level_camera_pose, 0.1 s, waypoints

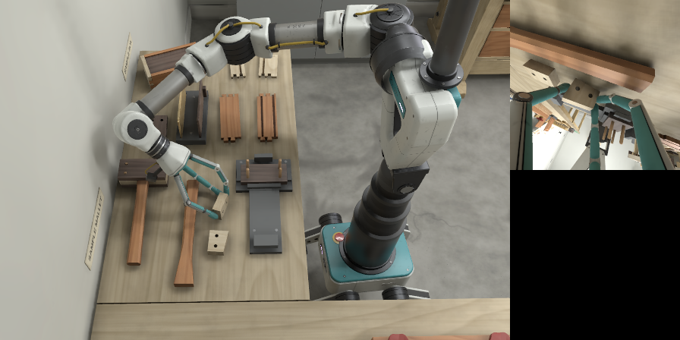R -91 1099 673, 68 70 -21, 29 0 96, 40, tips 0 -61 200, 7 4 199, -8 4 199. Camera 1125, 0 83 57, 100 1 0
R477775418568570479529500596040t500500500i500500500m500500500

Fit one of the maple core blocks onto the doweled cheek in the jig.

R477775418568570479529500596025t500516500i498490497m502490498
